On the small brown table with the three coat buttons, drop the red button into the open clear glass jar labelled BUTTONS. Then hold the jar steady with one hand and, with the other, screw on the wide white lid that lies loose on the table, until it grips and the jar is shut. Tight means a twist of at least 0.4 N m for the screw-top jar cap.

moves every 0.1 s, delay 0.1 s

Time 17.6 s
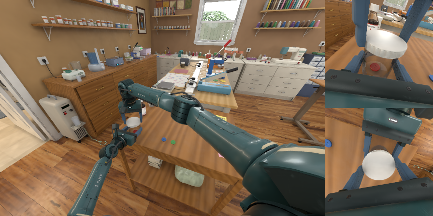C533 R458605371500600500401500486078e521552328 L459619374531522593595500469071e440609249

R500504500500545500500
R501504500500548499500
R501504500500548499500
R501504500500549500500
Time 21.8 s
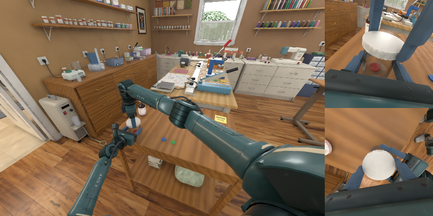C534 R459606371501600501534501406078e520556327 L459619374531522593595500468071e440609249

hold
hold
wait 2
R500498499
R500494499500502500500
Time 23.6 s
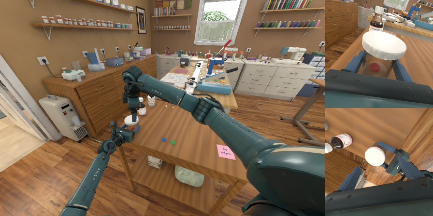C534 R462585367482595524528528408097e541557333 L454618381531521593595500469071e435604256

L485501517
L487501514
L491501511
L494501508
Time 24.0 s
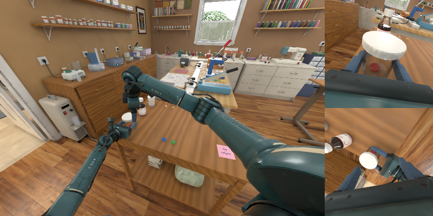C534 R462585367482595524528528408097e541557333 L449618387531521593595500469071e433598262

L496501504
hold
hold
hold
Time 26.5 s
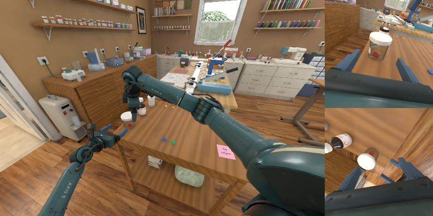C533 R462585367482595524528528408097e541557333 L439610365530522593595500469095e424610240

hold
hold
hold
hold
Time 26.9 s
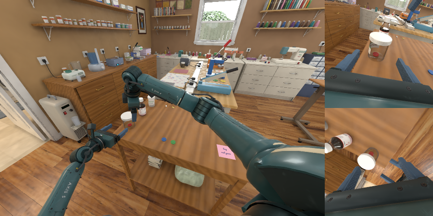C533 R462585367482595524528528408097e541557333 L439610365530521593595500469095e424610240

hold
hold
hold
hold
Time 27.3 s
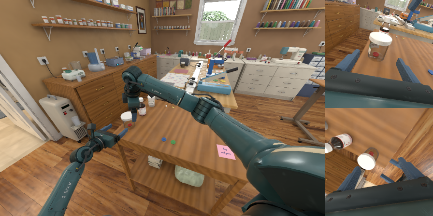C533 R462585367482595524528528408097e541557333 L439610365530521593595500469095e424610240

done
